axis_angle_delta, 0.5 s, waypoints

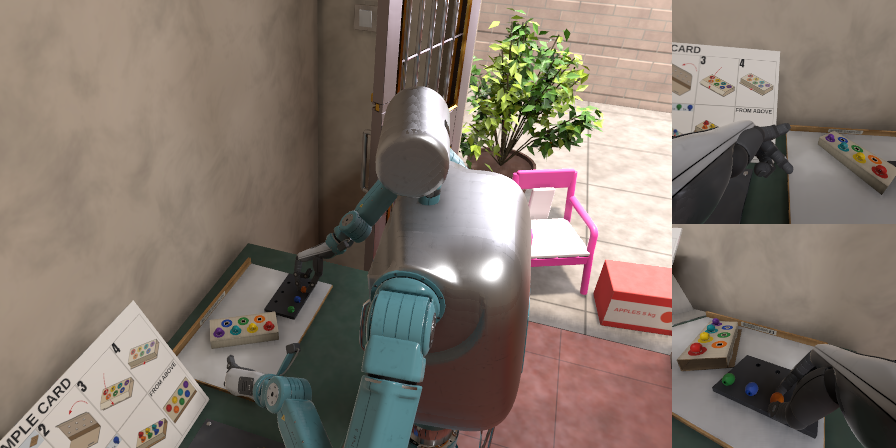R 399 -263 37, 5 54 -84, 100 -9 0, 3, tips 14 32 124, 16 57 125, 6 44 72. L 392 122 104, 17 -68 -71, -97 -24 0, 0, tips 51 -87 90, 16 -56 126, 6 -44 74. Base. Camera -14 894 1117, 22 -79 -58, -96 -28 1

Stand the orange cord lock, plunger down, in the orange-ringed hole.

right position: 2.4 4.7 4.4; rotation: -0.07 0.31 -0.95 19.0; gripper: 0.0; thumb: 0.1 0.5 -0.1; index: 0.1 -0.4 -0.1; middle: 0.0 0.0 -0.6
left position: 0.0 0.0 0.0; thumb: -2.0 4.3 -1.0; index: -0.4 0.2 -0.1; middle: 0.0 0.0 0.1
